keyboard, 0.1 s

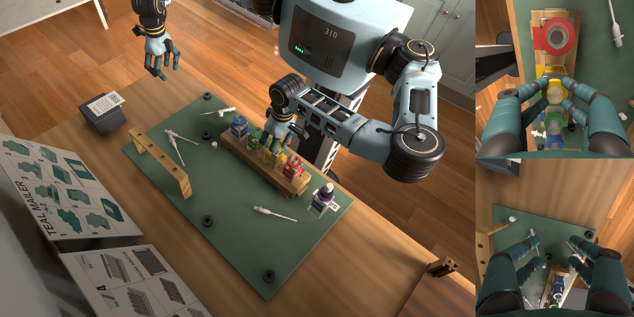R -235 634 785, 0 100 0, 51 0 86, 42, tips 18 -29 131, 19 29 131, -19 30 131, -19 -30 130. L 120 722 547, -1 100 2, -71 0 -71, 17, tips 19 16 130, 19 -16 130, -19 -17 130, -19 18 130. Base. Camera 1659, 0 83 56, 100 -1 0

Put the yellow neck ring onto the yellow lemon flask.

R> x1 L> x15
